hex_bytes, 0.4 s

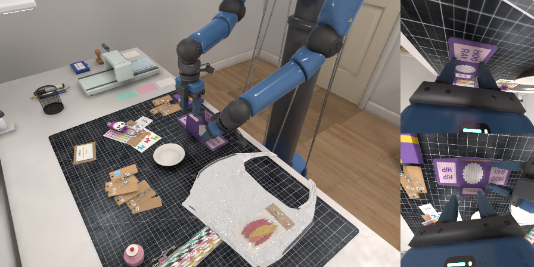R -39 584 813, 0 100 0, 76 0 -65, 45. L 35 672 770, -34 82 47, -81 0 -59, 50. Base. Camera 691, -1 65 76, 100 1 0

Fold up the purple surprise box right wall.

8CD7707CE7F27F514300580080080080080080077D800800800
